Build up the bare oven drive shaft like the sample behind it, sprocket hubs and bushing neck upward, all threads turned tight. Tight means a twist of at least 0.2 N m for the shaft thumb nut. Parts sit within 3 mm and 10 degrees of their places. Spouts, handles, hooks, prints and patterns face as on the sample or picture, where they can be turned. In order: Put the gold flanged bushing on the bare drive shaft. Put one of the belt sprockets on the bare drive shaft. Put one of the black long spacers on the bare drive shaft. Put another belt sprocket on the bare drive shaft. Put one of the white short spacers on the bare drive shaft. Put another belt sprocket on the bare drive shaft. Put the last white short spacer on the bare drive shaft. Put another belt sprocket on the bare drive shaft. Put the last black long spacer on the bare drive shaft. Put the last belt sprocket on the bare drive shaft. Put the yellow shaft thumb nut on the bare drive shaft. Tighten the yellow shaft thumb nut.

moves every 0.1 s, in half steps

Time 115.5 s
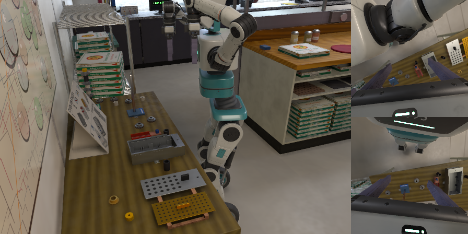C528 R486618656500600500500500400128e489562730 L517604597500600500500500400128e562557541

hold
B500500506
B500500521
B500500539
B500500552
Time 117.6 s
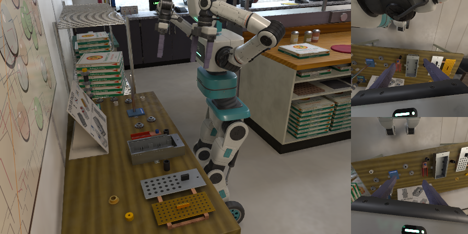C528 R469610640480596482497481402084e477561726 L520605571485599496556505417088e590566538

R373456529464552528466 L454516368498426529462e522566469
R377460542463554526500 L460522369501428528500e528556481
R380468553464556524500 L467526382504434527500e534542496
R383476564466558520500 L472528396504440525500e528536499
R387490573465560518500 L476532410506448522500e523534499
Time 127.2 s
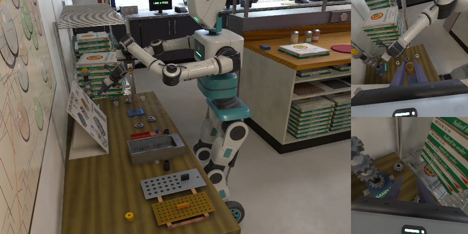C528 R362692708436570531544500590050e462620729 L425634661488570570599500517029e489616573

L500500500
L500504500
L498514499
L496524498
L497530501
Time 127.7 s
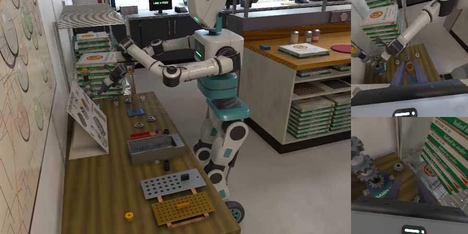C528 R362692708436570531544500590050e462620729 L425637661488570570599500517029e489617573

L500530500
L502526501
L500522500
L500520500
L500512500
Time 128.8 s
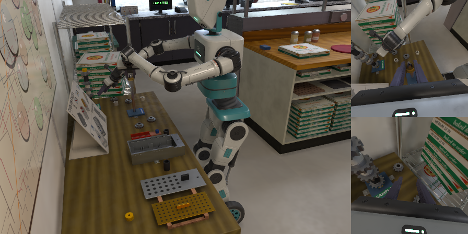C528 R362692708436570531544500590050e462620729 L425649661488571570599500517029e491623572

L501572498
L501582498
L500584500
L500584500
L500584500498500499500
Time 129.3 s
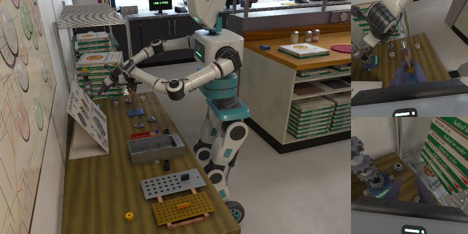C528 R362692708436570531544500590050e462620729 L425671661489571570599500516029e494634572

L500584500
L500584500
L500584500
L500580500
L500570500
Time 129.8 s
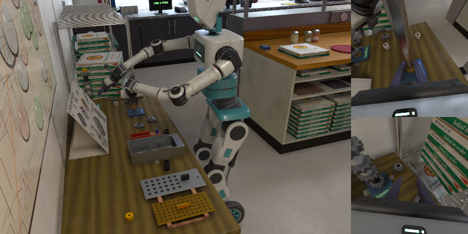C528 R362692708436570531544500590050e462620729 L425694661489571570599499516029e497643575

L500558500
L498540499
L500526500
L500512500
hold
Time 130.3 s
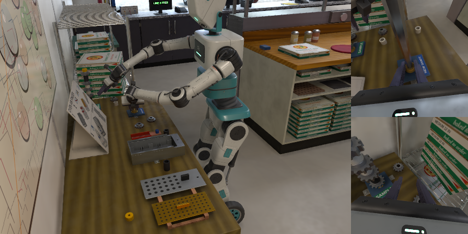C528 R362692708436570531544500590050e462620729 L425702661488571570599500516029e498647578

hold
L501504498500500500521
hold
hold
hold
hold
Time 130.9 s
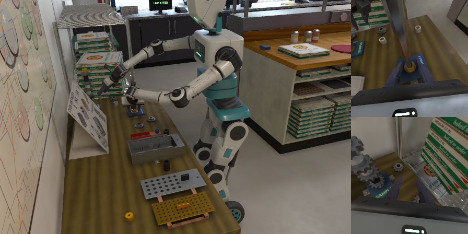C528 R362692708436570531544500590050e462620729 L425702661488571570599500516050e498647578

hold
R502500501 L500498500
R508500502501496498500 L501492489
R518500505501490498500 L504482472
R535500510500480500500 L509468446
R553500515500472500500 L513456425
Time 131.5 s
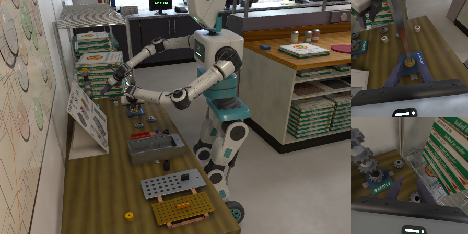C528 R368692709434571525534499594050e464619738 L426697653488571569599500517050e500646572

R563500518498468499500 L519446415500498500500
R566502518498466499500 L522442414500492500500
R564502517500466500500 L528438420501482498500
R560502515500468500500e547484573 L532432429501472498500e558486418
R547502510500478500500 L536428433500468500500
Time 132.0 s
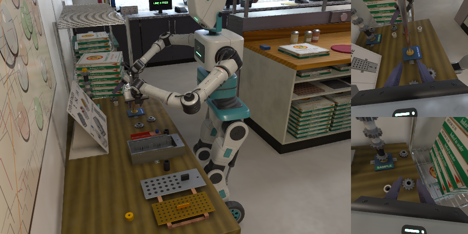C528 R385692714429570504505500600050e477615762 L433680631477571566594500533050e511642550

R528502506500486500500 L538428434500466500500
R512502502 L538428434501464498500
R502500501499498497500 L538428434503464499500
L538428434501464498500
R500498500500500500500 L538430434501464498500
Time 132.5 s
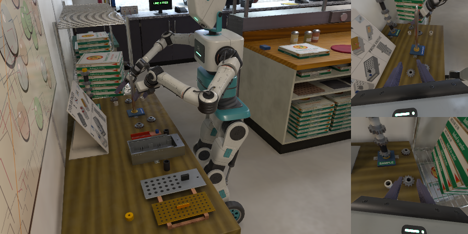C528 R387692714430571500501500600050e480614766 L443660612455571555578500563050e529633531

L536428433500464500500
L539430432501464498500
L540428431501464498500
L540430431501464498500
L539430432500464500500
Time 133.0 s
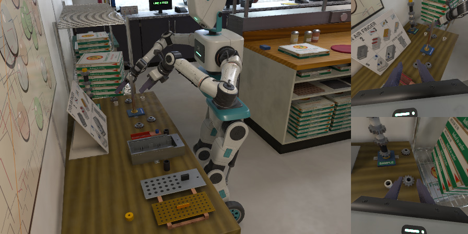C528 R388692714429571500501500600050e480614766 L454641593439571536551500586050e545621522

L539430432500464500500
L539432432500466500500
L536438438501468498500
L525454454501476498500
L515472472498486499500
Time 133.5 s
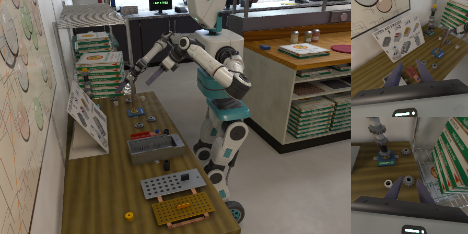C528 R388692714429571500501500600050e480614766 L462625578432571518526500597050e557612519

L508488486498494499500
hold
L498500499
hold
R497502501
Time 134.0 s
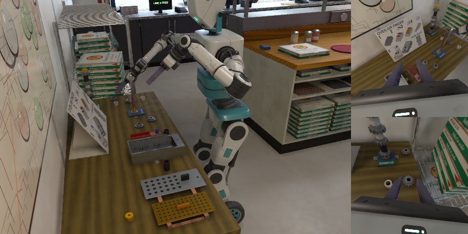C528 R388692714429571500501500600050e480614766 L463624577432571517524500597050e557611519

R493510501
R486520501
R476530498
R472534496
R476532498
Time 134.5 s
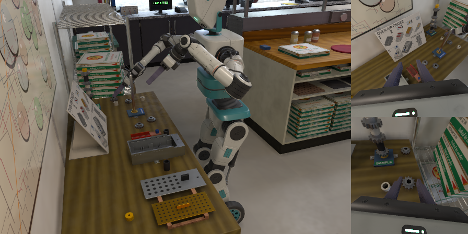C528 R382699714430571500501500600050e477617762 L463624577432571517524500597050e557611519

R480526498
R485520499
R489516499
R495510502
hold
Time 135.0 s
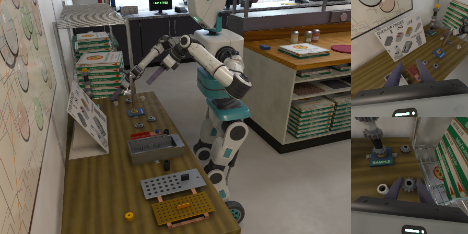C528 R379703714429571501501500600050e475620759 L463624577432571517524500597050e557611519

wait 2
R500500500500500500460
R500500500500500500460
R500500500500500500460
hold
R500500500500500500460
R500500500500500500490
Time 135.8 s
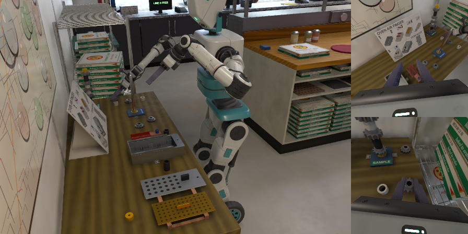C528 R379703714429571501501500600029e475620759 L463624577432571517524500597050e557611519

R500492500500500500490
R501478498500500500490
R502456496e503472511
R505434496
R512416486
